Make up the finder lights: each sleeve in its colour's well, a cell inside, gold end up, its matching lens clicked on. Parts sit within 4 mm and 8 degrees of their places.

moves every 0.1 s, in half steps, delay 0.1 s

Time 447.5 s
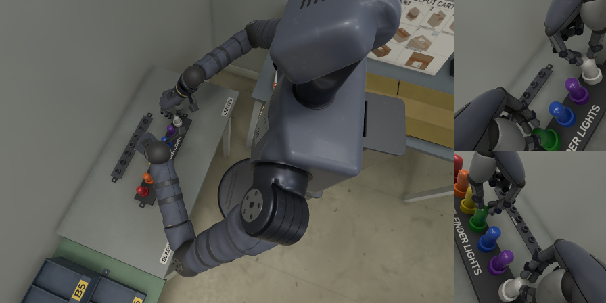C570 R444708364498600500402498480008t514536624i524557625m507560626r490540566l479539560e524667428 L430707327498600501572502430006t515465625i523443626m506445623r490460566l478461560e471676234

L499540496
R498532502t502500500m499495498 Lt501498500m501495505
Rt503501501m499494498
Rt503500500m500495498 Lm500495506
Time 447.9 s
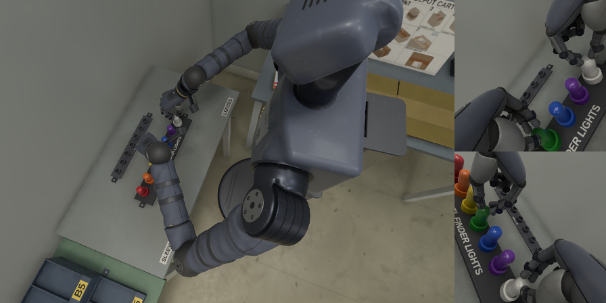C570 R444708364498600500402498480009t513535624i524557625m506560627r490540566l479539560e524668427 L430707327498600501572503430006t515465625i523443626m506445623r490460566l478461560e471676234

R498530502t502503499i500499499 L501536496t501502500i500496500m500490506
R498518502t501501500i500499500m500498500 L501524496t501511499i500489499m500480505
R500504502t500499500i500501500m500501500 L501512494t501512499i500490500m500477505
R500500502t500498500i500502500m500502499 L499506496t500512499m501477505
R500500502t500496500i500504500m500504499 Lt499503500m501482504
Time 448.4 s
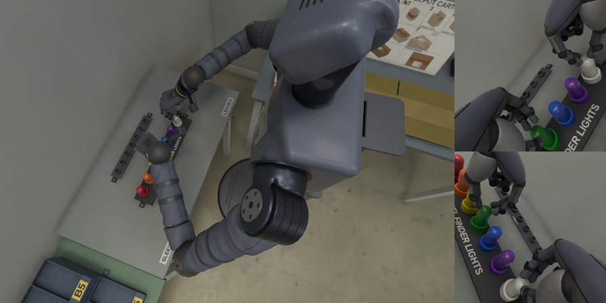C570 R444708364499600500402499480009t513535624i524558625m506561627r490540566l479539560e524667428 L430707326499600500572501430028t516474624i523433625m506430626r490460566l478461560e471676233

R500502502t500494500i500505500m500505500 Lm500501499
R502504500t501489501i500510500m500507500 L500500500t500498501m500510498
R502508500t501493501 L500506500m500511498
R500514500i500505500 L500514498m500506498
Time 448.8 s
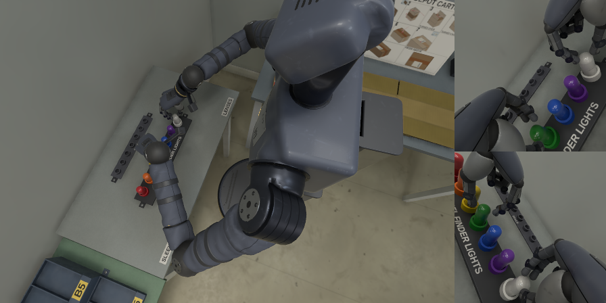C570 R444708364500600500402500480025t514527624i524566625m506567626r490540566l479539560e524668428 L430708326500600500572500430030t515475624i523432626m507428627r490460566l478461560e471676234

R500518500m500500499 L502518498
R502516500t501500500 L502516500
R502510500 L502512500
R500506500 L502508500
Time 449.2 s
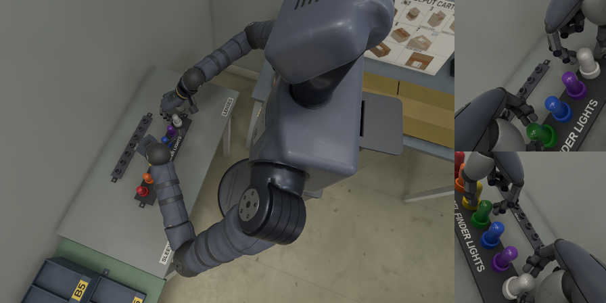C570 R444712364500600500402500480028t515525624i524569625m506568625r490540566l479539560e525668427 L430712326500600500572500430028t515475624i523432626m507431625r490460566l478461560e472677233

R500504500
hold
hold
hold
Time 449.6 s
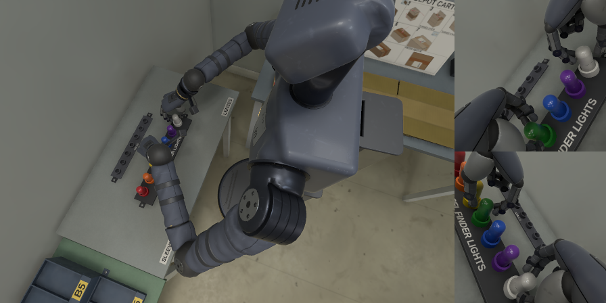C570 R444712364500600500402500480028t515525624i524569625m506568625r490540566l479539560e525668427 L430712326500600500572500430028t515475624i523432626m507432625r490460566l478461560e472677233

Rt500505500i500496500m500496500 L500500500t500495500i500506500m500505500
hold
Rt500505500i500496500m500496500 Lt500495500
Rt500500499i500501500m500501500 Lt500497499i500502499m500500499
Rt500505498i499499499m500498499r500500499l500500499 Lt500491498i500504499m500502499r500500498l501500498
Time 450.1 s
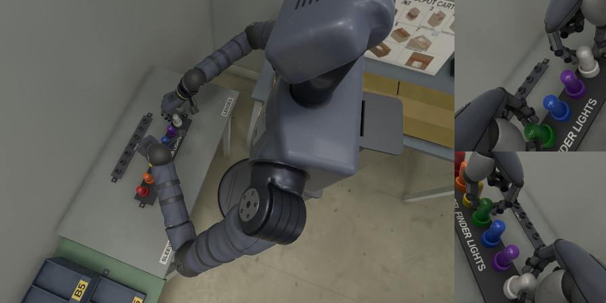C570 R444712364500600500402500480022t515529624i524566625m506565625r490540566l479539560e525668427 L430712326500600500572500430021t515472625i524436626m507435625r490460566l478461560e472677233

Rt501510497i499496499m500496498r500500497l500500497 Lt501486496i499506498m499505498r500500497
Rt501513497i499494499m500493498 Li499507498m499506498r500500497l501499497
Ri499494499r500500497l501500497 Lt502486496i499508498m500508498r500500497
Ri499493498r500500497l501501498 Lr500500497l501500498
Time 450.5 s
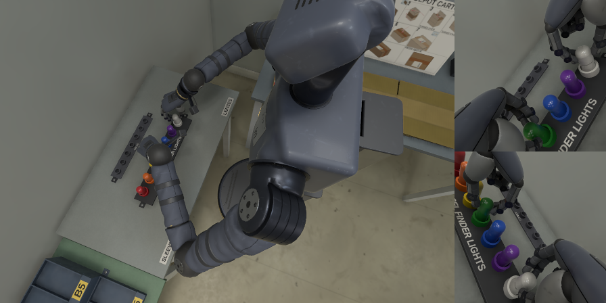C570 R444712364500600500402500480019t515531624i524565625m507564625r491540563l479539557e525668427 L430712326500600500572500430019t515470624i524437625m506435625r490460563l479460557e472677233

Rl501501498 Lr500500497l500500498
Rr499500497l500500498 Lr500500497l500500498
Rl500500498
R500498500i499494499r500501497l500500498 L500498500m499507497r500499497l500499498
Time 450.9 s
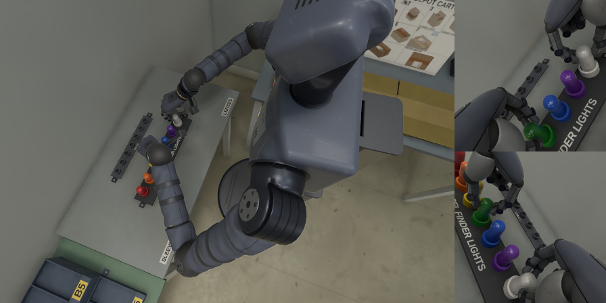C570 R444712364500600500402500480019t515531624i524565625m507564625r490540559l479540554e525668427 L430712326500600500572500430019t515470624i524437626m507435625r490460559l479460554e472677233

R500494500 L500494500
R500492500r500501498l500501498 L500492500
R500490500 L500490500r500499499l500499498
R500490500 L500490500
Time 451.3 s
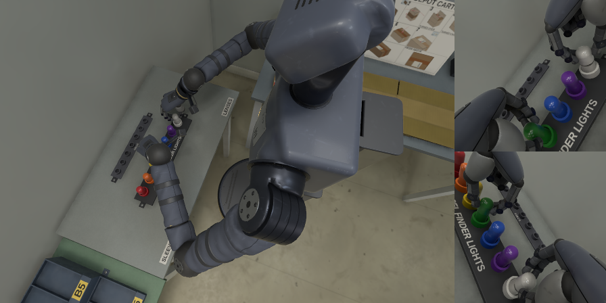C570 R444711364500600500402500480019t515531624i524565625m507564625r490541557l478541552e525668427 L430711326500600500572500430018t516470624i524437626m506436625r490459557l478459552e472677233

Rr500501499l500501499
Lr499499499
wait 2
R500502500 L502508500
L502516500
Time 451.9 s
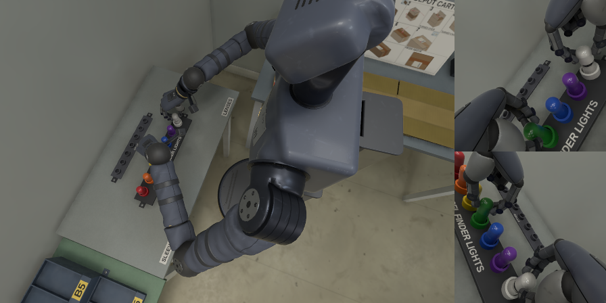C570 R444710364500600500402500480019t515531624i524565625m507564625r490542556l478542551e525668427 L430710326500600500572500430018t516470624i524437626m506436625r490458556l478458551e472677233

R500508500 L500514500e499498496
R500512500
L500500498
hold
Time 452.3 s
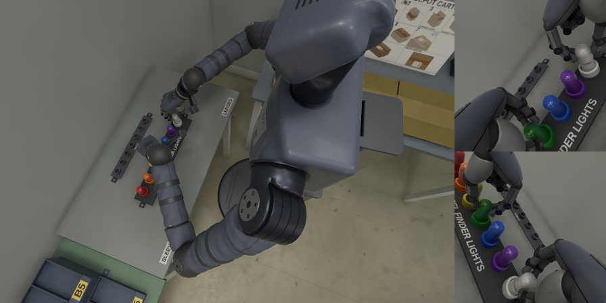C570 R444712364500600500402500480019t515531624i524565625m507564625r490542556l478542551e525668427 L430712326500600500572500430018t516470624i524437626m506436625r490458556l478458551e472677233

hold
R500504500t500509498i499496499m500495498r499501500 Lt500490497i499506498m500505498r500499500
R500506500t500503499i500498499m500498499r500501500 Lt500497499i499502499m500502499
Rt500499500i500501500m500501500r500499500 Lt500501500i500499500m500499500r500501500
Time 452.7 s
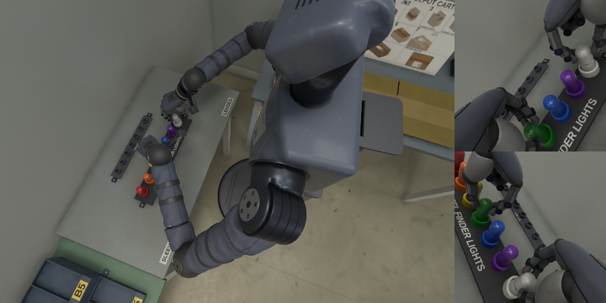C570 R444712364500600500402500480019t515530624i524565625m507564625r490542556l478542551e525669427 L430712326500600500572500430019t515470624i524438625m506436625r490457556l478458551e472677233

Rt500498500i500503500m500503500r500499500 Lt500502500i500497500m500498500r500501500
Rt500497500i500504500m500504500 Lt500503500i500497500m500496500
R500500500t500496500i500504500m500504500 L500500500t500504500i500496500m500496500
R500492500t500493500i500505500m500506500r500500503l500498504 L500494500t500506500i500492500m500493500r500500503l500502504
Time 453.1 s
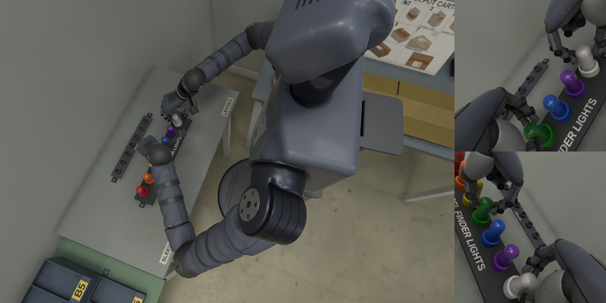C570 R444713364500600500402500480026t515527624i524568625m507567625r490542556l478542551e525669427 L430712326500600500572500430025t515474624i524434625m506432625r490458556l478458551e472677233

R500484500i500504500r500499503l500499503 L500486500t500505500m500495500r500501504l500501503
R500476500r500499507l501498506 L500474500r500501507l501502506
R500472500l500500503 L500468500l501500503
R502474500l500500503 L500466500r500500504l500500503
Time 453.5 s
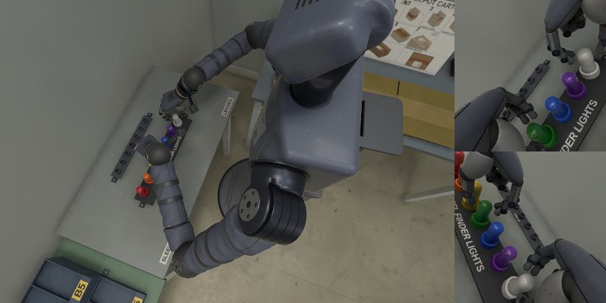C570 R444709364500600500402500480036t515521624i524573625m507573625r490540562l478540556e524667428 L430709326500600500572500430037t515479624i524427625m506427625r490459562l478460556e470676233

R502482500r500500502l500500502 L500470500r500500502l500500502
Rr500500502 L500480500r500500502
Rr500500502
Rl501500501 Ll501500501
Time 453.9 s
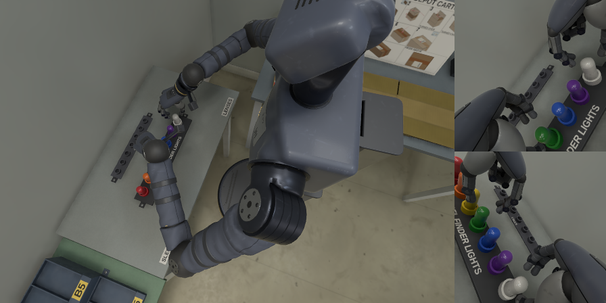C570 R445706364500600500402500480037t515521624i524573625m507573625r490540566l478540559e524667428 L430703326500600500572500430037t515479624i524427625m506427625r490459566l478460559e469675233

hold
R500498498t500503500i500496500m500497500l501499501 L500498500
Rt500504500m500496500 L503486493
R500500500t500504500i500496500m500496500 L506472485
Rt500503500i500496500m500496500 L511466468
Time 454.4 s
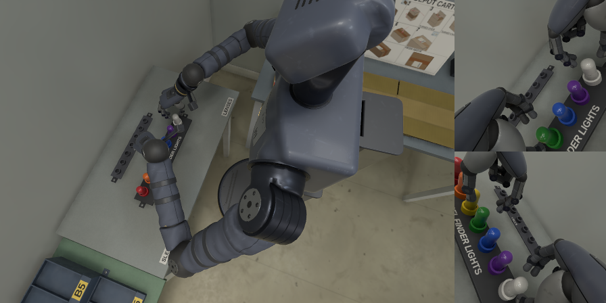C570 R444706364500600500402500480031t515524624i524569625m507570625r490540566l479539560e523667428 L431701325500600500572500430037t515479624i524427625m506427625r490459566l479460559e468674232

Rt500503500i500496500m500496500 L516466449
Rt500503500i500496500m500496500 L520470432
Rt500503500i500496500m500496500 L525476423
Rt500503500i500496500m500496500 L526482421
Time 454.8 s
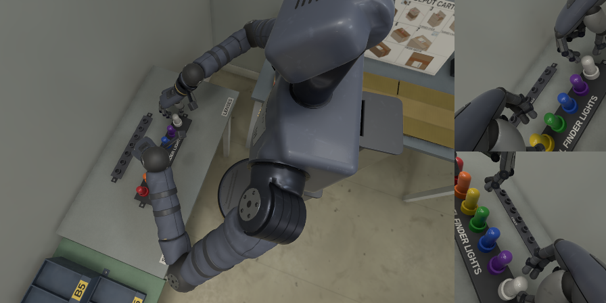C570 R444706364500600500402500480022t515527624i524565625m507565625r490540566l479539560e524667428 L435694313500600500572500430037t515479624i524427625m506427625r490459566l479460559e472669219

Rt500504500i500495500m500496500 L526484421
Ri500495500m500496500 L524488419
Rt500504500i500495500m500496500 L524492421
Rt500504500i500495500m500496500 L522496432
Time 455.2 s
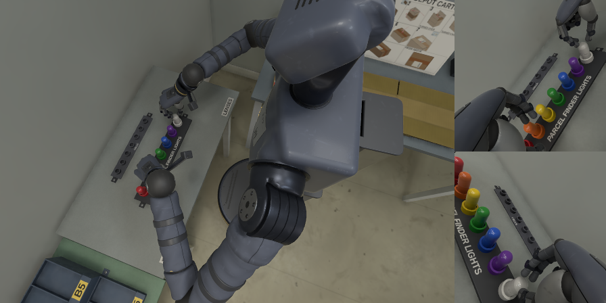C570 R444706364500600500402500480013t515531624i524559625m507560625r490540566l479539560e524667428 L440691296500600500572500430037t515479624i524427625m506427625r490459566l479460559e481659201

Rt500504500i500495500m500496500 L516498447
R500502500t500504500i500495500m500496500 L510500472
Rt500504500i500495500m500496500
Rt500504500m500495500
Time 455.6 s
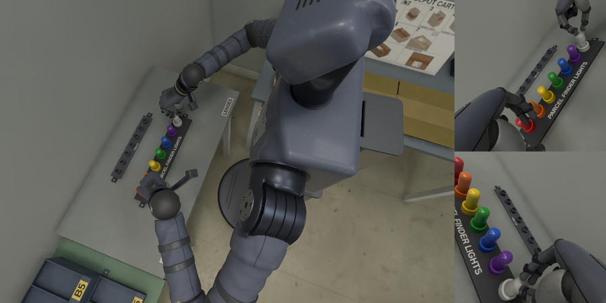C570 R445706364500600500402500480003t515536624i524553626m507555625r490540566l479539560e524667428 L444691287500600500572500430037t515479624i524427625m506427625r490459566l479460559e486651193

Rt500504500 L498500500
Rt500504500
R498502498t500504500
R496506499t501509497i498495498m499495498r500500499l500500499
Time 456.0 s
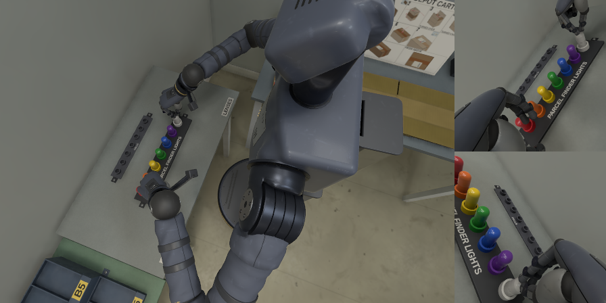C570 R444706364500600500402500480000t515540625i524551626m507551625r490540566l479539560e523667428 L444691287500600500572500430037t515479624i524427625m506427625r490459566l479460559e486651193

R496512501t502523490i496488495m498489494r500500497l500500498
R500518500t501516493i497492496m499492496l501500497
R502526502t504526486i496487493m500488493r500500497
R501534504502502498500t506536478i495480490m500485490r500500497l501500497
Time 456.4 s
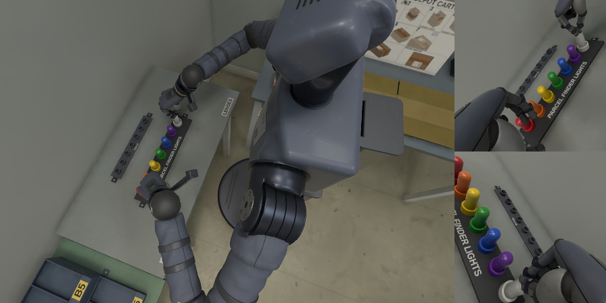C570 R444707363499600499402499480000t515543623i523550625m505547623r490540563l479539557e524668427 L444691287500600500572500430037t515479624i524427625m506427625r490459566l479460559e486651193

R499540506t505533481i496478490m499485491r500500497
R499544508t504527485i499479491m499488493r500500497l500500498
R498544510t504527486i497484492m499489493r500500497l500501498
R498546510t504528485r500501498
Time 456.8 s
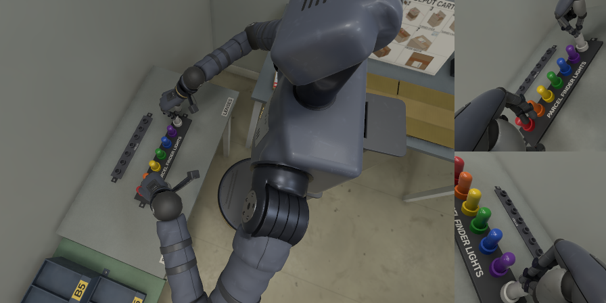C570 R444707363498600500402498481000t515545622i523549625m506546623r491540560l479539554e523668427 L445691286500600500572500430037t515479624i524427625m506427625r490459566l479460559e486651193

Rt504529484i496484491m499488492
Ri496483491r499501499l500501499
R498546510t505530483i496482491m499487492r499501499
Rt505531482l500501499
Ri495482491m499486492r500501499
R498534510t504526486i496486493m499490494r500501500
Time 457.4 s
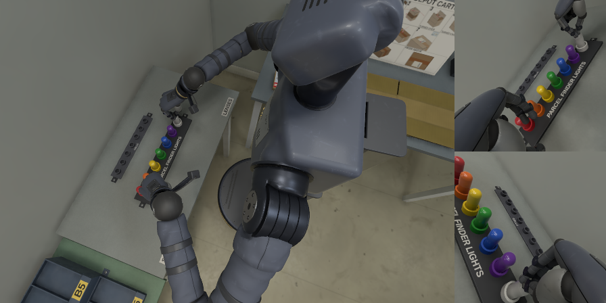C570 R444707363498600500402498481000t515545622i523550625m506547623r490541558l479541552e523668426 L445691286500600500572500430037t515479624i524427625m506427625r490459566l479460559e486651193

R500518510t502508496i499500498m500503499r500500503l500500502
R500506510t500486501i499515500m501515501r500499504l500499503e501492508
R499500508t499479503i499519502m501516502r500498507l501498506
R501498504t498475503i499514501m500517503l501498505
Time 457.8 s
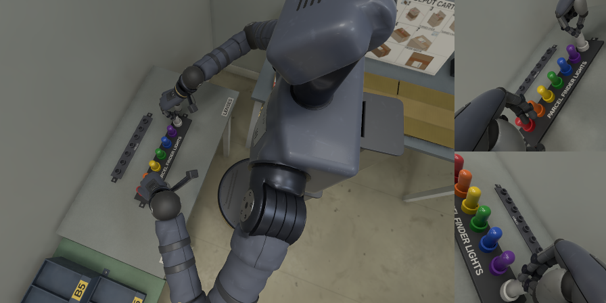C570 R444707364500600500402500481000t517542622i525557624m506555623r490541561l478540555e523667428 L443691287500600500572500430037t515479624i524427625m506427625r490459566l479460559e485651193

R502500500t499486502i499508501m500513503r500500504l500499504
R502504500t500496500i499503500m499511502l500500502
R500506500t500501500m500506501r500500501
R498506502t500502500m500499500
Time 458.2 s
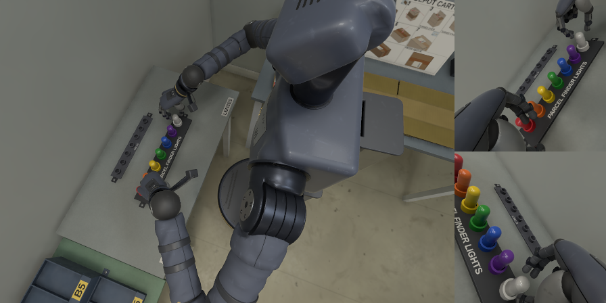C570 R444707364500600500402500481031t515524624i524568626m506571626r490540566l479539559e523667428 L444691287500600500572500430037t515479624i524427625m506427625r490459566l479460559e486651193

hold
R500506500
R502512500
R502516500
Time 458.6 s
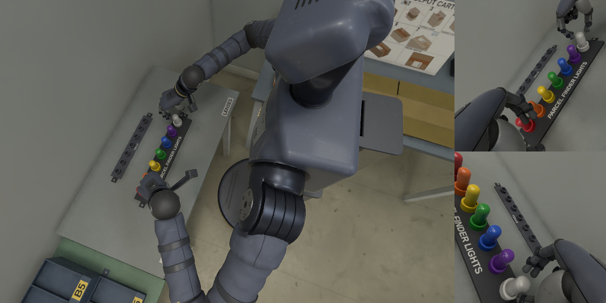C570 R444709364500600500402500481029t515525625i524568626m506569625r490540566l479539560e524668427 L444691287500600500572500430037t515479624i524427625m506427625r490459566l479460559e486651193

R502516500
R500514500
R500510500
hold
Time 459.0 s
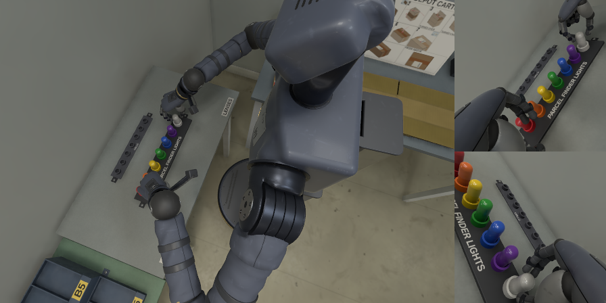C570 R444712364500600500402500481029t515525625i524568626m506569625r490540566l479539560e525669427 L444691287500600500572500430037t515479624i524427625m506427625r490459566l479460559e486651193

hold
Rt500501500i500498500m500499500
Rt500506500i500494500m500495500
Rm500495500
Rt500502500i500498500m500498500
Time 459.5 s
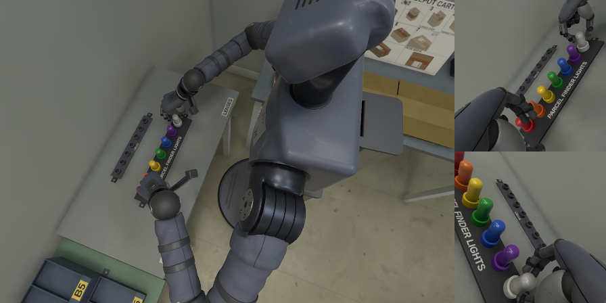C570 R444712364500600500402500481023t515528625i524565626m506566626r490540566l479539560e525669427 L444691287500600500572500430037t515479624i524427625m506427625r490459566l479460559e486651193

Rt500504499i499497499m500499499r500500499l500500499
Rt501509497i499495498m500497498r500500497l500500498
Rt501513496i499493498m500495498l501500497
Rr500500497
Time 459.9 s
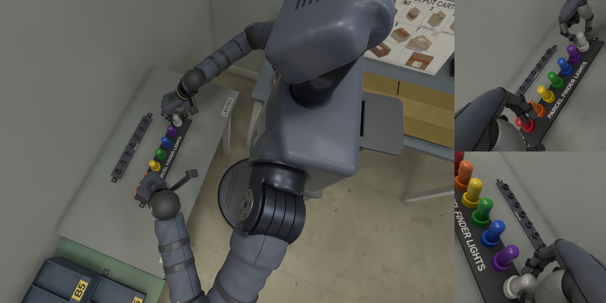C570 R444712364500600500402500481020t515530624i524564625m506565625r490540564l478539558e525669427 L444691287500600500572500430037t515479624i524427625m506427625r490459566l479460559e486651193

Rt501512497i499492498m500494498r500500497l501501497
Rr500500497
Rr500500497l500500498
R500498500r500500497l500500498
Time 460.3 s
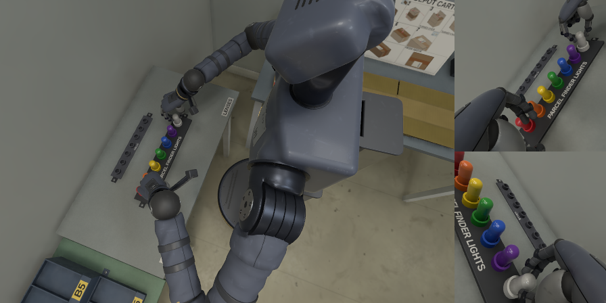C570 R444712364500600500402500481019t515530624i524563625m507564625r490540561l479540555e525669427 L444691287500600500572500430037t515479624i524427625m506427625r490459566l479460559e486651193

R500494500
R500490500t502513496r500501498l500501498
R500488500
hold
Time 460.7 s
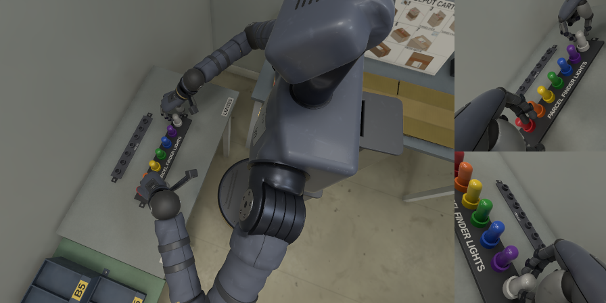C570 R444711364500600500402500481019t515530624i524563626m507564625r490541558l479540553e524668427 L444691287500600500572500430037t515479624i524427625m506427625r490459566l479460559e486651193

R502496500r499501499l500501499
hold
hold
R500502500r500501499
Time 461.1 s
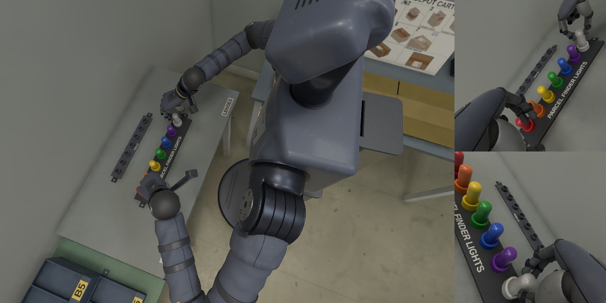C570 R444710364500600500402500481019t515530624i524563626m507564625r490542557l478542551e524668427 L444691287500600500572500430037t515479624i524427625m506427625r490459566l479460559e486651193

R500506500
R500512500
R500510500
R500506500
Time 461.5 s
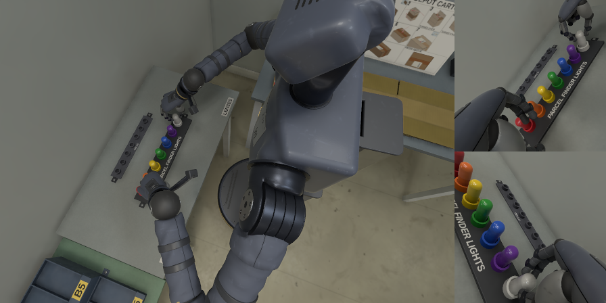C570 R444712364500600500402500481019t515530624i524563626m507564625r490542556l478542551e525669427 L444691287500600500572500430037t515479624i524427625m506427625r490459566l479460559e486651193

hold
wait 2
Rt501506498i499496499m500497499
Rt501500500i500499500m500499500
Rt500499500i500502500m500502500
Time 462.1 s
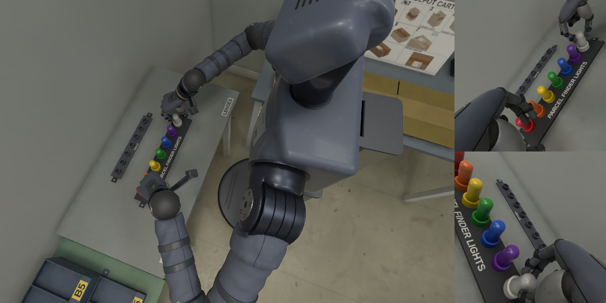C570 R444712364500600500402500481019t515529624i524563626m507564625r490542556l478542551e525669427 L444691287500600500572500430037t515479624i524427625m506427625r490459566l479460559e486651193

Rt500498500i500503500m500503500
Rt500497500i500504500m500504500
Rt500494500i500508500m500507500r500499502l500499501
Ri500506500m500505500r500499504l500499504
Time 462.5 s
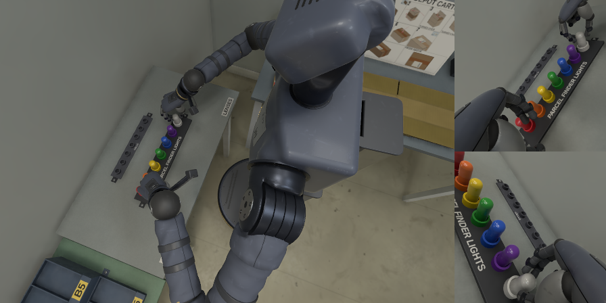C570 R444712364500600500402500481026t515526624i524567626m507568625r490542556l478541551e525669427 L444691287500600500572500430037t515479624i524427625m506427625r490459566l479460559e486651193

Rt500496500l500499503
R500502500r500499506l501498503
Rl501498503
Rr500499505l501499503
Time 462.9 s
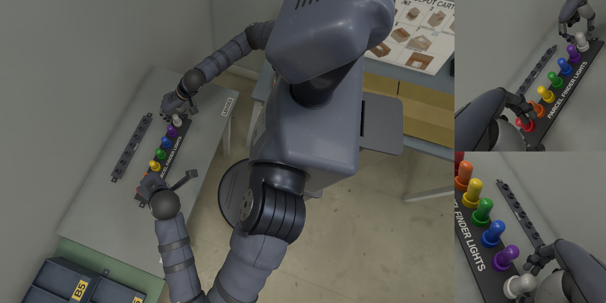C570 R444712364500600500402500481036t515522624i524572626m507572625r490540562l478539555e525669427 L444691287500600500572500430037t515479624i524427625m506427625r490459566l479460559e486651193

Rr500500502
Rr500500502l500500502
Rm500501500
R500492500
R500480500
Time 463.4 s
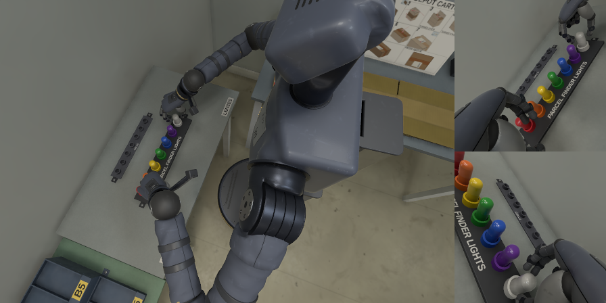C570 R444712364500600500402500481036t515522624i524572626m507572625r490540566l478539559e525669427 L444691287500600500572500430037t515479624i524427625m506427625r490459566l479460559e486651193

R504464499
R510446498500498500500
R527436494500496500500
R552436486500492500500
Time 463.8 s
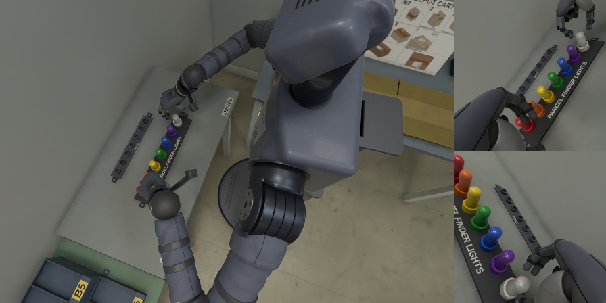C570 R446703364500600500402500480036t515522624i524572626m507573625r490540566l478539559e524666429 L444691287500600500572500430037t515479624i524427625m506427625r490459566l479460559e486651193

R568446481500490500500
R570460481500490498500e517480520
R554478486500492498500
R533498491
